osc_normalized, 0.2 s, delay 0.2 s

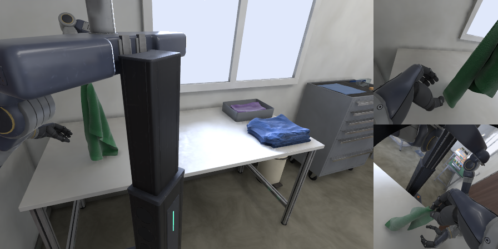R 380 -186 1247, -1 -1 -100, -81 59 0, 0, tips 18 43 124, 24 56 125, 4 50 127, -12 47 122, -28 49 109. L 450 -96 975, -53 -53 -66, -71 70 0, 42, tips 15 -18 124, 21 -75 125, 4 -75 125, -13 -76 121, -28 -78 109. Base. Camera -403 416 1491, 37 -81 -46, -90 -44 4

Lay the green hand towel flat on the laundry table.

[0.000, 0.000, 0.000, 0.000, 0.000, 0.000, 1.00, 0.000, 0.000, 0.000, 0.000, 0.000, 0.000, 0.000, 0.000, 0.000, 0.000, 0.000, 0.000, 0.000, 0.000, 0.000, 0.015, -0.030, -0.065, 0.005, -0.008, 0.023, 0.13, 0.000, 0.000, 0.000, 0.000, 0.000, 0.000, 0.000, 0.000, 0.000, 0.000, 0.000, 0.000, 0.000, 0.000, 0.000, 0.000, 0.000, 0.000]
